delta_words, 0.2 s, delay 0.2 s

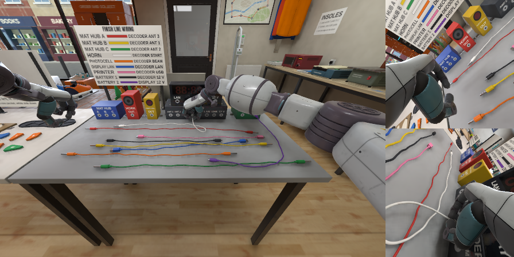R -3 373 691, 1 95 30, -99 -3 13, 0, tips 26 46 133, 28 66 134, 9 54 83. L -496 245 433, -27 96 10, -1 10 -99, 5, tips 24 -40 133, 26 -77 135, 9 -54 93. Base. Head 0 33. Camera 397, 0 54 84, 100 0 0

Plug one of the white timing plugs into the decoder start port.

R right 1 away 7 tipaway 0t500517491i502486491m500501497 L down 2 away 2 tipaway 0 open 1t500501500i500500500m500500500
